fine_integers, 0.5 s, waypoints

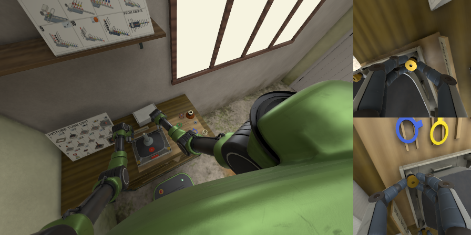R 584 -96 882, -22 3 -97, -97 10 22, 15, tips 0 -17 146, 12 16 147, -12 13 147. L 584 150 881, -20 11 -97, 86 -45 -23, 16, tips 0 17 145, 12 -16 147, -12 -14 146. Base. Camera 97 -29 1820, 47 -23 -85, -43 -90 0
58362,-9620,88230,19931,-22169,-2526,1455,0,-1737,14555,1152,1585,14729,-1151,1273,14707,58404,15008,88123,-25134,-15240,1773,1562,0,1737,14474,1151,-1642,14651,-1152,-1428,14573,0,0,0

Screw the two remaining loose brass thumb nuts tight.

58194,-9821,88195,6965,-29867,-3404,0,0,-855,14258,1152,808,14424,-1152,722,14460,58223,14874,88127,-29135,-1268,157,39,0,996,14232,1152,-959,14451,-1151,-956,14492,9,-7,-3
